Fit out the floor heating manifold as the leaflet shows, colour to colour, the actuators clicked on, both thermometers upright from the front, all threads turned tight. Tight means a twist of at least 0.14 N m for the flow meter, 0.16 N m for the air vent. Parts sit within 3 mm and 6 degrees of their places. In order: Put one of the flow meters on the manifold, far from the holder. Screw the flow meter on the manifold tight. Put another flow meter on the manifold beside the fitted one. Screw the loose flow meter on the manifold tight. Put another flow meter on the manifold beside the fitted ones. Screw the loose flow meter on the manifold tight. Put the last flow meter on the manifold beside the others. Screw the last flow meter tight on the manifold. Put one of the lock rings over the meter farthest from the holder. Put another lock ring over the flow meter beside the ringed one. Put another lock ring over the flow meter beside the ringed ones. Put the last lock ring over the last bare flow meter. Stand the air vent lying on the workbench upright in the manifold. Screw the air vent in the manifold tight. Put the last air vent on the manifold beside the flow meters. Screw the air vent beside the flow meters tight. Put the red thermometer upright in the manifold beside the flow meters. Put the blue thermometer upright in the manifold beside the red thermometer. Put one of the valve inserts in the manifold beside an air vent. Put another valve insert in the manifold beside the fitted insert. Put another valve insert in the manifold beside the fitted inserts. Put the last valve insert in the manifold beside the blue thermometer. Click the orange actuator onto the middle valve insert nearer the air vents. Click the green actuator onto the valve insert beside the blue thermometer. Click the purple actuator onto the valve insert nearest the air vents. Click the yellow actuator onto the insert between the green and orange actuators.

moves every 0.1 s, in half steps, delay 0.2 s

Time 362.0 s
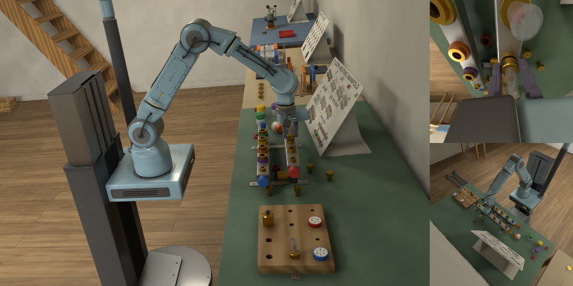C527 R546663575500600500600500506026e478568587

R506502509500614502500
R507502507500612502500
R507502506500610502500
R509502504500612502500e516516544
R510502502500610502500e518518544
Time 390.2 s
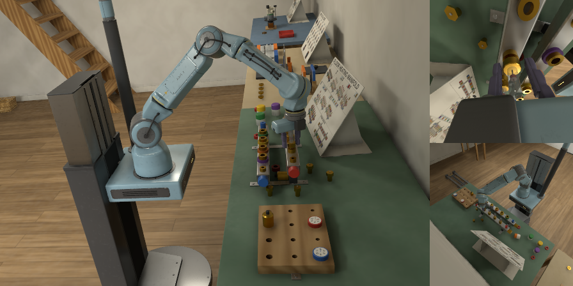C527 R551662559500600500408500460036e490578601

R486500509502388500500
R482498507502386500500
R484500501500386498500e479482471
R484500499500384498500e479486471
R485500495500386500500e480488467
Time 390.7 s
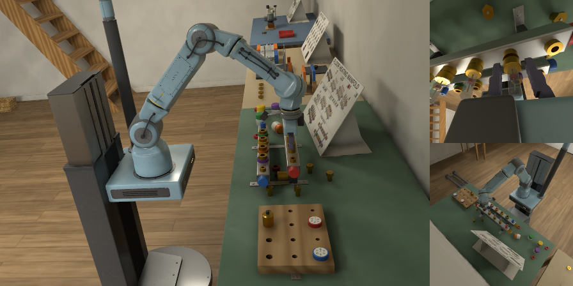C527 R547662562500600500494500400036e484572591

R485498491500390500500e481490463
R488500489502390498500e483492464
R490500488502390498500
R495500487500392498500
R497500485500392498500
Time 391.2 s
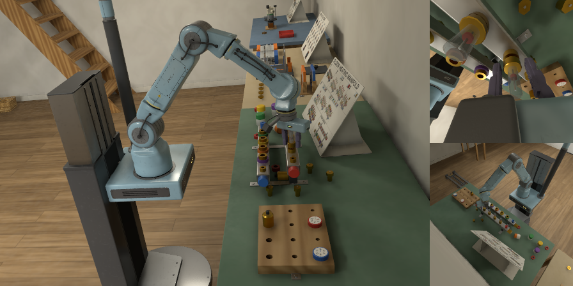C527 R544662560500600500585500448036e478569582

R499500484502396500500
R503500484502396500500
R505500487500398498500
R506500493500426498500
R506500499500464500463
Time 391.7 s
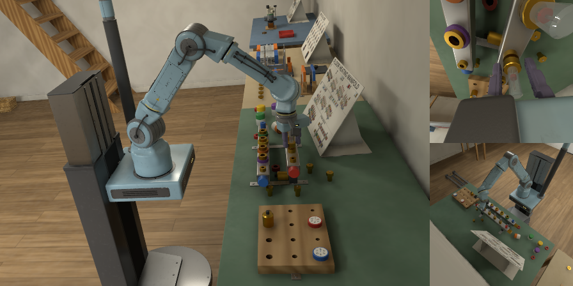C527 R544662556500600500589500545036e476570572

R506500501500486500500
R502500500
hold
hold
hold
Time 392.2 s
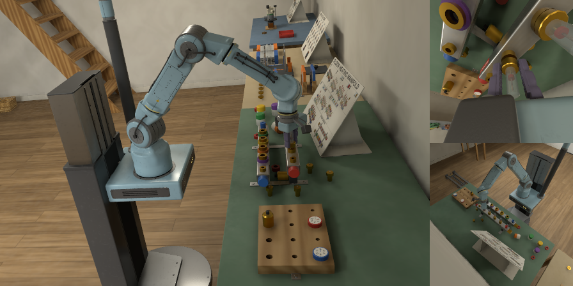C527 R545662556500600500574500567027e475571569

R498500500500506500500
R497502504500544500500
R494502507500586502500
R496502511500606502500
R498502512500608502500
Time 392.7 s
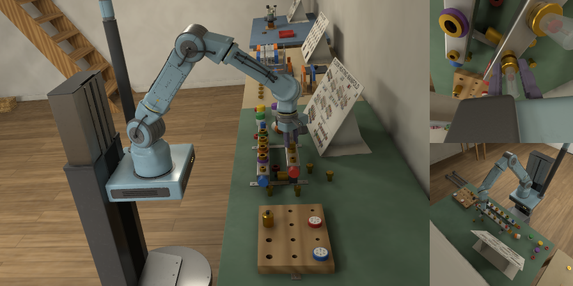C527 R544662556500600500587500549026e476570570

R500502510500610502500
R502502511500610502500e514500542
R504502509500610502500
R506502509499612504500
R507504507499610504500
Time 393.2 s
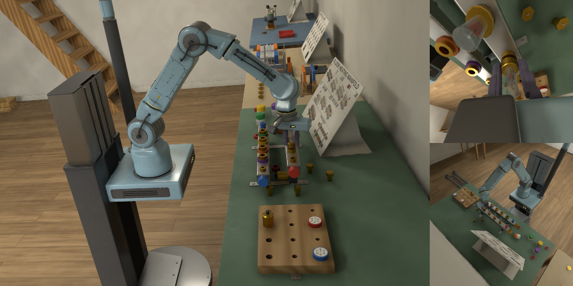C527 R545662560501600500586499450026e478569579

R507504506502608502500
R510504502502610502500
R508504500501610504500
R509504498501608504500
R509504496502610502500
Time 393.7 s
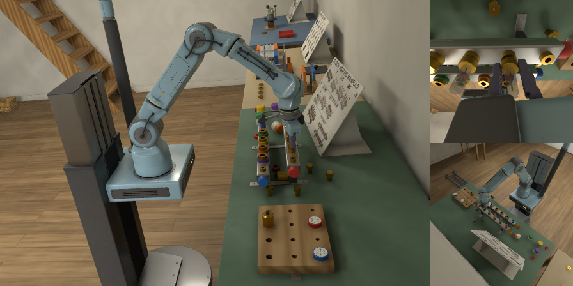C527 R548662561501600500500500400026e482571589

R507504495500608502500e523520537
R506504493500610502500
R504504491502610502500
R502504490502608502500
R500504490500608502500
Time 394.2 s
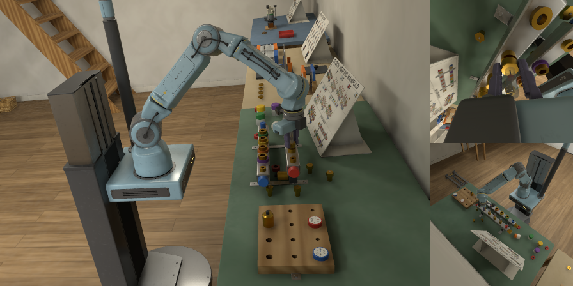C527 R550662559501600500413500450026e488576598

R498504489500610502500e523528537
R496504491500608502500e523530537
R494504491500608502500e523532535
R493504493502608502500e522532535
R491504494502610502500e522534535
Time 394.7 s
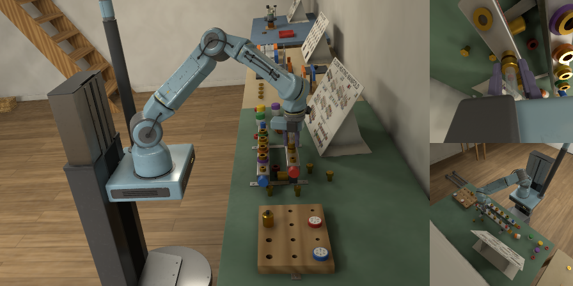C527 R550662556501600500413501549026e493582607

R491504496500608500500e521536537
R490502498500608500500e521540537
R490502500500610502500
R491502502500602500500
R496502501500568500500
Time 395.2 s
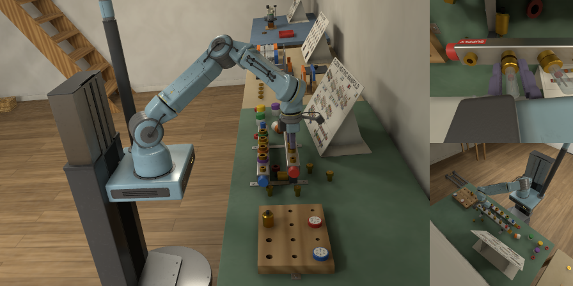C527 R547662555500600500499500600026e499591617

R500502500
R502502498500504500500
hold
R502502498500500500510
hold
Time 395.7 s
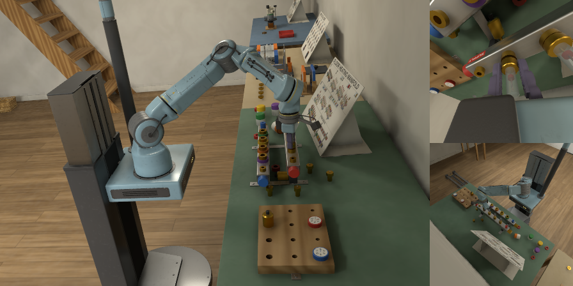C527 R546662555500600500539500592026e502597622

hold
hold
R500500500500496500500
R501500496500482500500
R504500493500462500500
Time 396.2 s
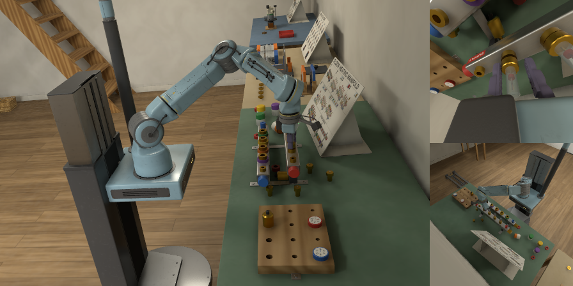C527 R546662555500600500539500592036e502597621

R509500494500430500500
R515500499500402500500
R514500503500390500500
R515500507500388500500
R512498511502386500500
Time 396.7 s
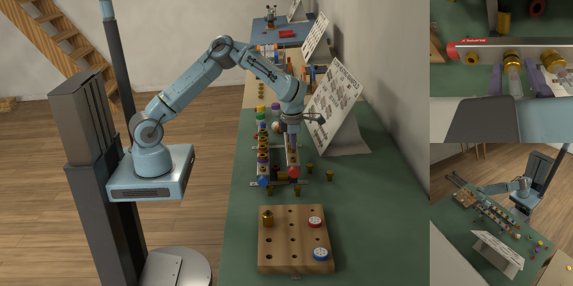C527 R548663554500600500479500598036e499592616

R510500512502386500500e482472468
R510500512500388498500e483474472
R507500516500390498500e481474472
R501498516500388500500
R499500516500386500500
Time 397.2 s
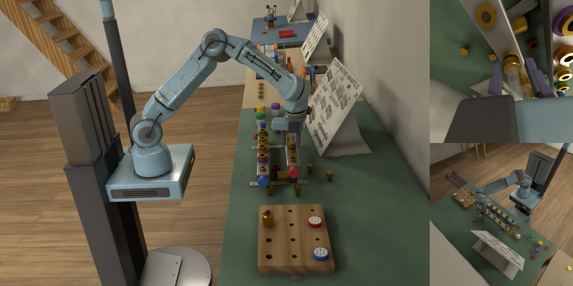C527 R551663557501600500404501527036e494583606

R495500515502388500500
R491500515502388500500
R489500512500386500500
R486500509500388498500
R484498507500388498500
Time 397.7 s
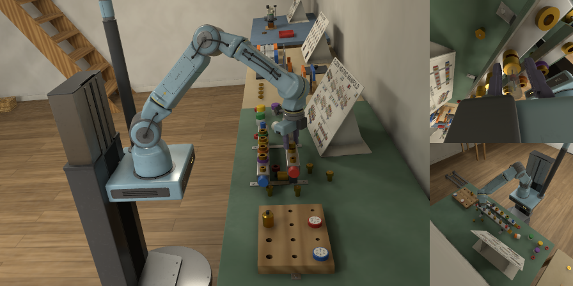C527 R550663561500600500430500428036e488576597

R483498505500388500500
R485500501500390500500e481488472
R485500495500390498500e481488472
R485500493502388498500
R486500489502388500500
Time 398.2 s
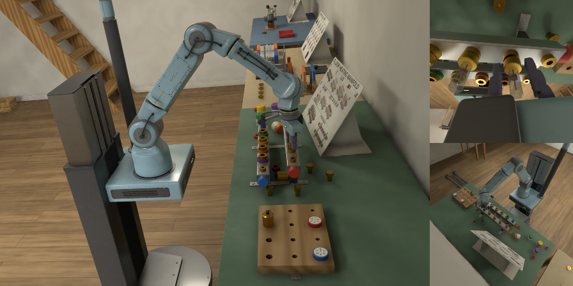C527 R546662562500600500530500405036e482571589

R490500488500390500500
R493498486500392498500
R495500485502396498500
R497500483502394498500
R503500484500392498500
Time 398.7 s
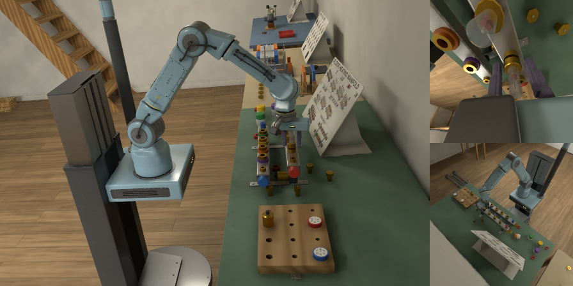C527 R543662559500600500598500479036e477569578

R505500485500392498500
R506500491500418500500
R507500497500452500464
R506500501502480500500
hold
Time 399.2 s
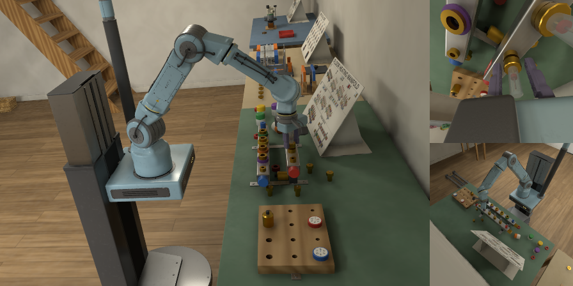C527 R544662555500600499578500563036e475570569

R500500500500500500500
hold
R498500502500530500500e503496517
R496502507500574500500
R496502509498602502500
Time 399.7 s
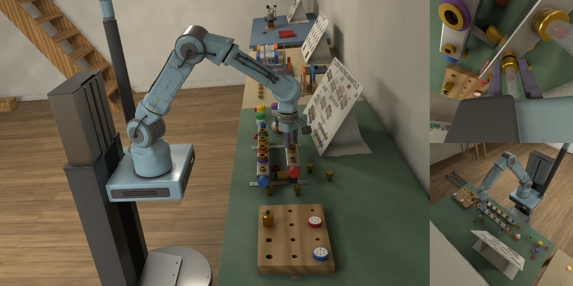C527 R545662556500600500576500565026e476571568

R498502512498608502500
R500502512498610502500
R502502511500610502500
R504502511500610502500
R504502509499608504500
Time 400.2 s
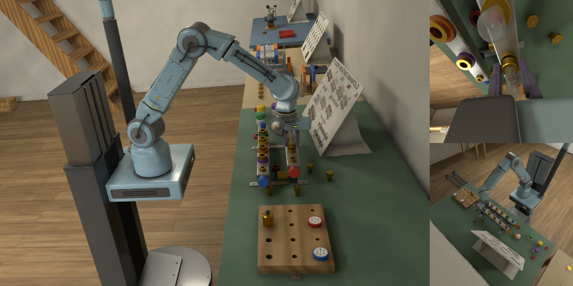C527 R544662559501600500596499474026e477569577

R507502507499608504500
R507502506499608504500
R509502504500610502500
R508502502502608502500e523514539
R508502500502610502500e525518540
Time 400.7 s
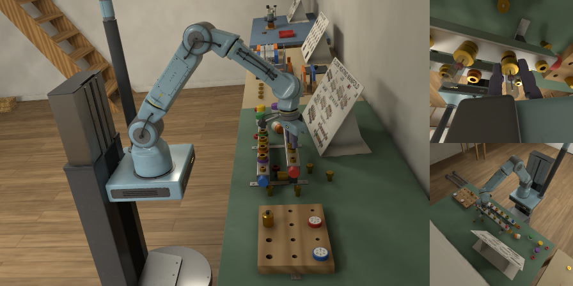C527 R547662561501600499527499404026e481570586

R509502498502612502500e524518533
R507504495502610502500
R506504493502612502500
R504504493502610502500
R502504490502608502500
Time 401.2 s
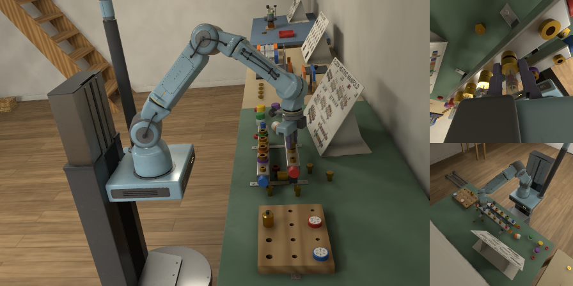C527 R550662560501600499430500428026e486574596

R500504490502608502500
R498504489502610502500
R496504491502608502500
R496504491500608502500e523532537
R493504493500610502500e525534540
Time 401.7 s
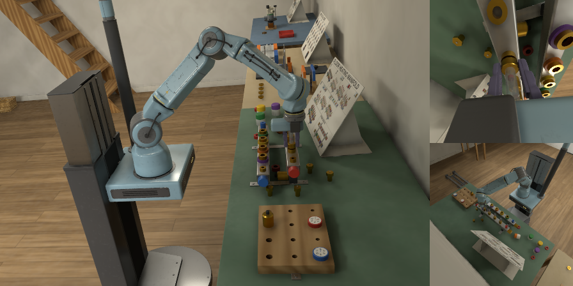C527 R550662557501600500403501524026e492580604

R491502494502608502500e523534537
R491502496502610500500e521536537
R490502498500610500500
R490502500500608500500
R490502500500608500500
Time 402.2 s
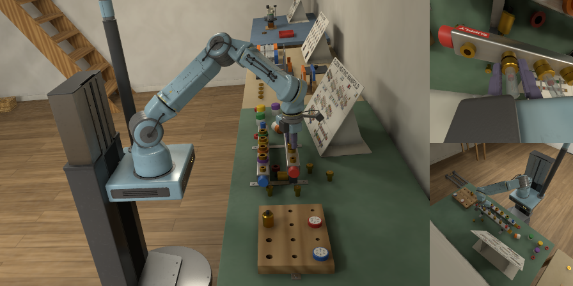C527 R548663555500600500473500596026e498589614

R494502501500580500500
R500502500500534500500
hold
hold
R502502498500500500510
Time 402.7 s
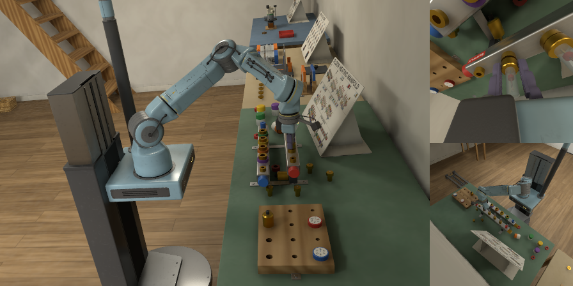C527 R546663555500600500538500592026e502597622

hold
hold
hold
R500500500500496500500
R501500496500478500500
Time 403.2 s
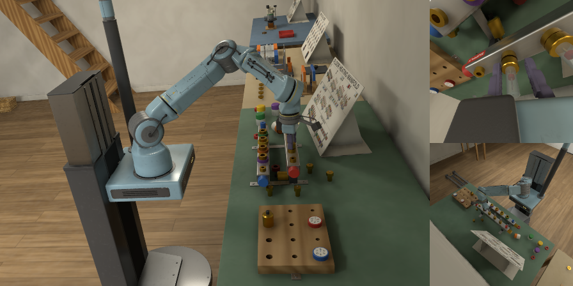C527 R546663555500600500539500592036e502597622

R504500493500454500500
R509500494500424500500
R515500499500400500500
R516498503500388500500
R515498507500388500500
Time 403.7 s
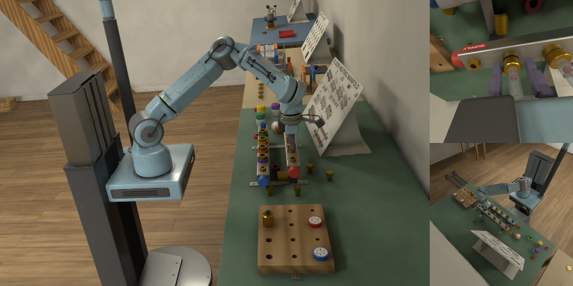C527 R548663554500600500495500600036e500593617

R512500511502390500500e484472468
R510500512502388500500
R507500514500388500500
R505498515500388500500
R503500517500388500500
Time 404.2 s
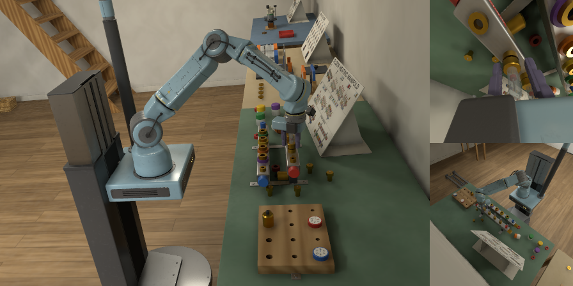C527 R551663556500600500410500543036e495584607

R499500516500388498500
R494500517502388498500
R491500515502388500500
R487500512500388500500
R486498509500388500500e478482475
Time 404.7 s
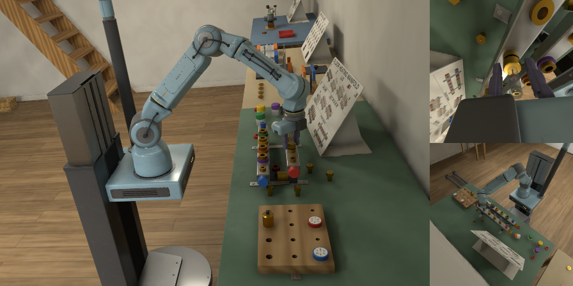C527 R551663560500600500419500441036e489577598

R485498505500390500500e478484475
R483500503500388498500e478484469
R482500498500390498500
R485500495500390500500
R487500491502388500500
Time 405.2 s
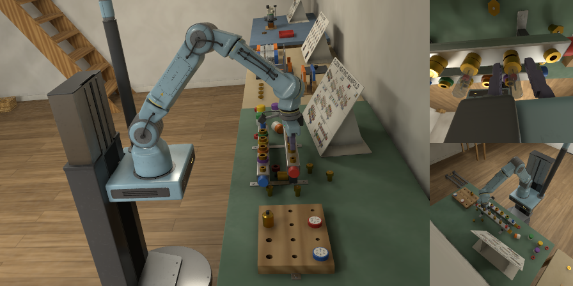C527 R547663562500600500513500401036e483572590

R488500489502388498500
R490500488500388498500
R493500486500392498500
R497500485502394500500
R499500484502394500500
